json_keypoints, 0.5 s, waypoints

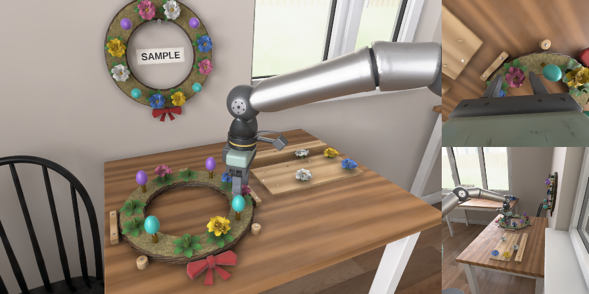R 701 128 58, 0 1 -100, -16 99 1, 58. Base. Camera 483 645 454, 42 -79 -45, -88 -47 0
{"arm": {"points": [701.1, 127.4, 177.8, 707.7, 89.5, 57.5, 695.1, 166.9, 58.0]}, "base": [0.0, 0.0, 0.000]}

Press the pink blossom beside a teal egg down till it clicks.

{"arm": {"points": [701.1, 126.5, 196.0, 707.6, 88.6, 75.7, 695.0, 166.0, 76.3]}, "base": [-0.1, -0.1, 0.000]}
